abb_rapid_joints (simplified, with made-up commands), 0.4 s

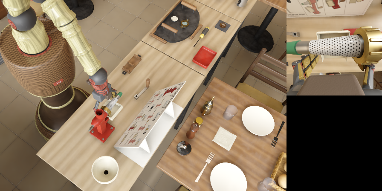R joints -13 11 47 93 1 24 -5, 525 118 91, 6 2 -100, 30 -95 0, 114. Torso joints 321. Base. Camera 1095 -172 1328, -35 35 -87, 63 77 5
MoveAbsJ [-13.1,10.7,47.5,93.5,0.5,24.4,-4.6], v10, fine, tool0;
g_MoveTo 114.3;
Set_torso [321.0];
Set_base [0.0,0.0,0.0];

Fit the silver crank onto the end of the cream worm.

MoveAbsJ [-13.1,8.2,46.4,94.9,0.5,26.6,-4.7], v60, fine, tool0;
Set_base [-0.1,0.1,0.0];
